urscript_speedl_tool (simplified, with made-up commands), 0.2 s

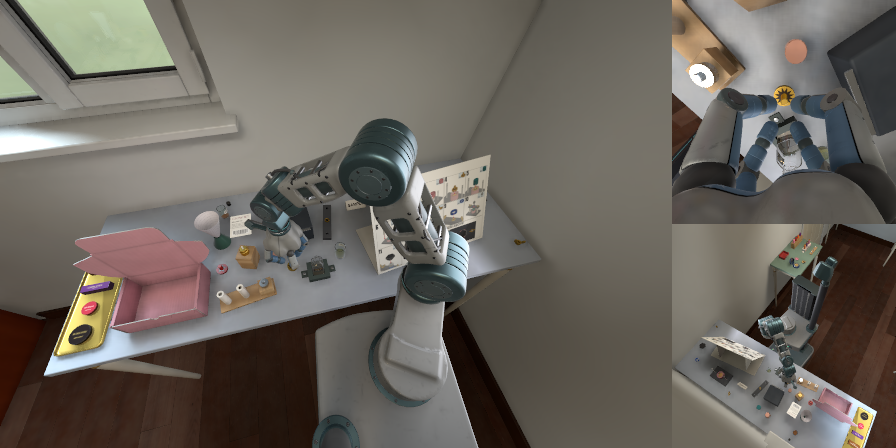R -146 678 361, 0 100 1, 88 -1 47, 30, tips 0 -25 158, 24 0 157, 0 24 157, -24 0 157. Base. Head -6 54. Camera 1555, 0 81 58, 100 0 0

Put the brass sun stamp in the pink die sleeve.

speedl(in_tool([0.003, 0.001, 0.090, 0.00, 0.00, 0.00]), a=5)
rq_move(207)
set_thumb([0.000, 0.000, 0.000])
set_index([0.000, 0.000, 0.000])
set_middle([0.000, 0.000, 0.000])
set_ring([0.000, 0.000, 0.000])
set_base([0.000, 0.000, 0.00])
set_head([0.00, 0.00])
